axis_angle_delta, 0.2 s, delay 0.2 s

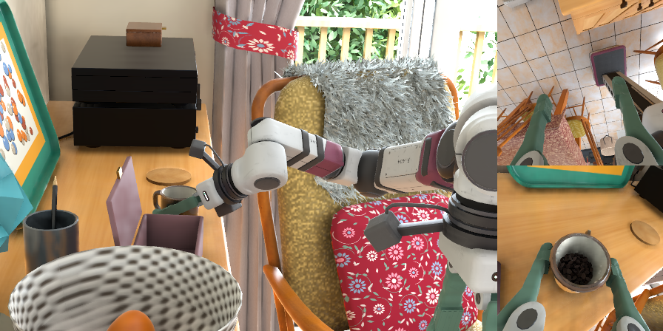R 513 -459 34, 68 -49 -54, -58 -81 0, 86. L 271 288 194, 0 0 -100, 0 -100 0, 100. Camera 526 849 565, -10 -94 -32, -100 9 4

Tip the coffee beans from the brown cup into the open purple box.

right position: 0.1 -0.1 0.0; rotation: -0.06 -0.98 0.19 0.1; gripper: 5.9
left position: 0.0 0.0 0.0
